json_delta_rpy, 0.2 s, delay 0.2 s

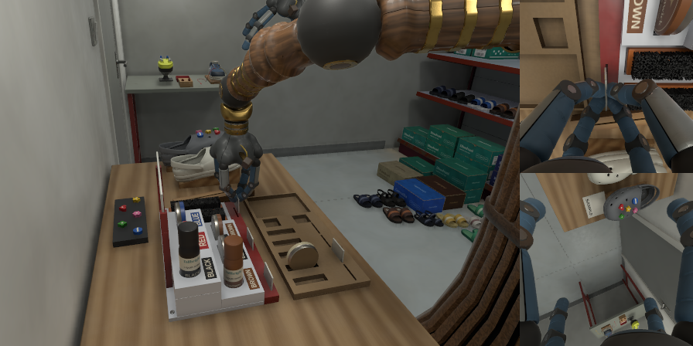R 591 -476 415, 37 -17 -91, 67 -63 39, 195, tips 0 -110 179, 109 0 179, 0 109 179, -109 0 179. L 681 -123 71, 0 -5 -100, 50 86 -4, 2, tips 0 11 178, 11 -1 178, 1 -11 178, -11 1 178. Camera 646 774 531, -3 -91 -40, -100 2 3

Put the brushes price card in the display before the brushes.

{"left": {"position": {"x": 0.0, "y": -0.1, "z": 0.0}, "grip": 0.00}}
